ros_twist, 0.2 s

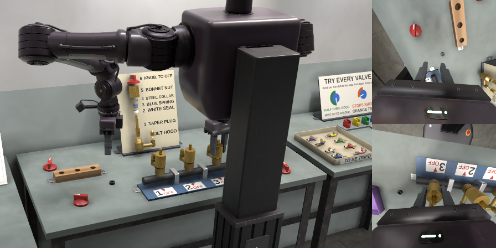R 262 -106 106, 0 0 -100, -22 97 0, 36. L 300 283 156, 0 0 -100, 93 -38 0, 32. Base. Camera -1121 741 896, 82 -42 -40, -43 -90 6

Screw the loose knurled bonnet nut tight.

right_twist: {linear: {x: 0.000, y: 0.000, z: 0.000}, angular: {x: 0.00, y: 0.02, z: -0.01}}
right_gripper: {position: 0.030}
left_twist: {linear: {x: 0.000, y: 0.002, z: -0.001}, angular: {x: 0.00, y: 0.00, z: 0.00}}
left_gripper: {position: 0.032}
cmd_vel: {linear: {x: 0.000, y: 0.000}, angular: {z: 0.00}}
